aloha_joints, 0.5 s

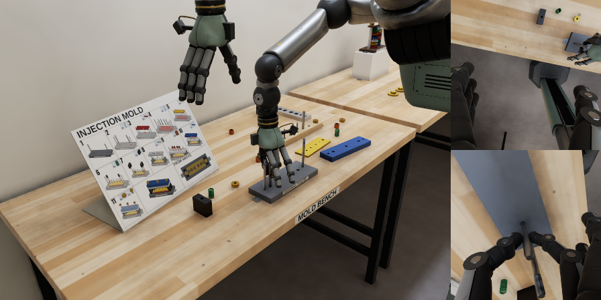R joints 86 -7 -116 76 -63 7 18, 459 92 73, -9 4 -100, -91 41 10, 6, tips 0 -13 144, 23 78 145, 0 11 147, -23 78 145. L joints -15 136 22 119 -65 38 -126, 438 350 413, 0 0 -100, 0 -100 0, 126, tips 0 76 145, 23 -74 147, 0 -74 147, -23 -74 147. Torso joints 877. Base. Camera -83 949 655, 57 -69 -45, -78 -62 -4
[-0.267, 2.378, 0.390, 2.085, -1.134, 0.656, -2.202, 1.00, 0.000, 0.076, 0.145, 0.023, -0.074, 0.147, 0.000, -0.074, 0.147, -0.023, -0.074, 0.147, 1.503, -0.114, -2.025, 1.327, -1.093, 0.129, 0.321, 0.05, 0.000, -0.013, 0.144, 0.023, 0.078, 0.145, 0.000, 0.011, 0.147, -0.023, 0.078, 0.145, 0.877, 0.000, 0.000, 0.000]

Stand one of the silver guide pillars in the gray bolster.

[-0.267, 2.378, 0.390, 2.085, -1.135, 0.657, -2.202, 1.00, 0.000, 0.076, 0.145, 0.023, -0.074, 0.147, 0.000, -0.074, 0.147, -0.023, -0.074, 0.147, 1.504, -0.113, -2.025, 1.328, -1.093, 0.129, 0.320, 0.13, 0.000, -0.020, 0.145, 0.023, 0.082, 0.143, 0.000, 0.018, 0.147, -0.023, 0.082, 0.143, 0.876, 0.000, 0.000, 0.000]
